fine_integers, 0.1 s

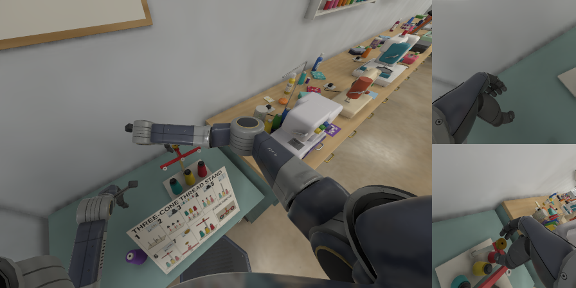R 542 110 297, 0 0 -100, 88 -48 0, 40, tips 15 19 124, 24 75 126, 7 74 126, -10 40 66, -21 39 59. L 369 352 187, 0 -1 -100, -82 -57 0, 50, tips 15 -15 124, 21 -79 126, 4 -79 125, -12 -80 122, -27 -82 109. Base. Camera 108 -9 822, 61 -10 -78, -16 -99 0
54169,10981,29665,27011,15971,-47,4019,1512,1938,12446,2413,7470,12564,654,7444,12566,-991,4037,6574,-2132,3914,5944,36933,35176,18722,27803,-14516,14,4968,1504,-1461,12433,2095,-7928,12553,417,-7930,12517,-1241,-8000,12165,-2737,-8224,10939,0,0,0

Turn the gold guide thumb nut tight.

54181,10935,29664,23724,20632,34,4024,1477,1908,12446,2410,7477,12562,658,7463,12571,-1000,4079,6516,-2092,3912,5961,36942,35124,18740,27814,-14522,5,4997,1513,-1432,12436,2093,-7910,12554,411,-7948,12536,-1245,-7956,12162,-2736,-8227,10938,1,-2,0
